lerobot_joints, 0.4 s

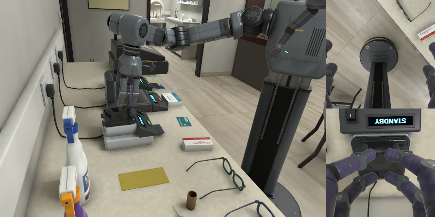R joints 38 66 -20 78 -119 98 131, 632 -562 160, 10 -10 -99, 71 71 0, 12, tips 22 -16 176, 22 16 176, -22 16 176, -22 -15 176. L joints 122 24 -103 79 -62 96 -37, 579 -11 405, 0 0 -100, 0 -100 0, 151, tips 22 88 176, 22 -88 176, -22 -88 176, -22 88 176. Torso joints 729. Camera 1273 -101 521, -81 -38 -44, -45 89 6
{"right_j1.pos": 37.9, "right_j2.pos": 65.6, "right_j3.pos": -20.2, "right_j4.pos": 77.7, "right_j5.pos": -119.2, "right_j6.pos": 98.4, "right_j7.pos": 130.6, "right_grip.pos": 8, "right_thumb_x.pos": 22.5, "right_thumb_y.pos": -15.8, "right_thumb_z.pos": 175.6, "right_index_x.pos": 22.1, "right_index_y.pos": 15.7, "right_index_z.pos": 176.0, "right_middle_x.pos": -22.1, "right_middle_y.pos": 15.5, "right_middle_z.pos": 175.7, "right_ring_x.pos": -22.1, "right_ring_y.pos": -15.1, "right_ring_z.pos": 175.6, "left_j1.pos": 121.9, "left_j2.pos": 23.8, "left_j3.pos": -103.3, "left_j4.pos": 78.7, "left_j5.pos": -61.7, "left_j6.pos": 96.2, "left_j7.pos": -37.0, "left_grip.pos": 100, "left_thumb_x.pos": 22.1, "left_thumb_y.pos": 87.6, "left_thumb_z.pos": 175.9, "left_index_x.pos": 22.1, "left_index_y.pos": -87.7, "left_index_z.pos": 175.8, "left_middle_x.pos": -22.1, "left_middle_y.pos": -87.7, "left_middle_z.pos": 175.8, "left_ring_x.pos": -22.1, "left_ring_y.pos": 87.7, "left_ring_z.pos": 175.8, "t1.pos": 729.3}

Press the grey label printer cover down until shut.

{"right_j1.pos": 36.7, "right_j2.pos": 65.5, "right_j3.pos": -20.4, "right_j4.pos": 77.5, "right_j5.pos": -119.1, "right_j6.pos": 97.1, "right_j7.pos": 130.7, "right_grip.pos": 8, "right_thumb_x.pos": 22.5, "right_thumb_y.pos": -15.9, "right_thumb_z.pos": 175.7, "right_index_x.pos": 22.1, "right_index_y.pos": 15.1, "right_index_z.pos": 175.5, "right_middle_x.pos": -22.1, "right_middle_y.pos": 15.0, "right_middle_z.pos": 175.8, "right_ring_x.pos": -22.1, "right_ring_y.pos": -15.5, "right_ring_z.pos": 175.7, "left_j1.pos": 121.8, "left_j2.pos": 23.6, "left_j3.pos": -103.3, "left_j4.pos": 78.3, "left_j5.pos": -61.7, "left_j6.pos": 96.2, "left_j7.pos": -37.1, "left_grip.pos": 100, "left_thumb_x.pos": 22.1, "left_thumb_y.pos": 87.6, "left_thumb_z.pos": 175.9, "left_index_x.pos": 22.1, "left_index_y.pos": -87.7, "left_index_z.pos": 175.8, "left_middle_x.pos": -22.1, "left_middle_y.pos": -87.7, "left_middle_z.pos": 175.8, "left_ring_x.pos": -22.1, "left_ring_y.pos": 87.7, "left_ring_z.pos": 175.8, "t1.pos": 729.1}
